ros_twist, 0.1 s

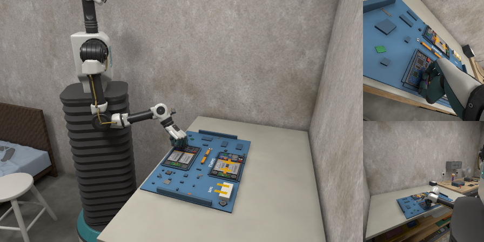R 400 -324 14, -4 -6 -100, 80 -60 0, 0, tips 17 35 106, 19 55 108, 7 45 63, -10 43 56, -22 42 51. Base. Camera 225 -1459 682, 15 90 -40, 99 -16 0

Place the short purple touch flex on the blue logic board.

twist: {linear: {x: 0.015, y: 0.013, z: 0.007}, angular: {x: 0.13, y: -0.10, z: 0.30}}
gripper: {position: 0.000}
thumb: {thumb_x: 0.000, thumb_y: 0.000, thumb_z: 0.000}
index: {index_x: 0.000, index_y: 0.000, index_z: 0.000}
middle: {middle_x: 0.000, middle_y: 0.000, middle_z: 0.000}
ring: {ring_x: 0.000, ring_y: 0.000, ring_z: 0.000}
little: {little_x: 0.000, little_y: 0.000, little_z: 0.000}
cmd_vel: {linear: {x: 0.000, y: 0.000}, angular: {z: 0.00}}
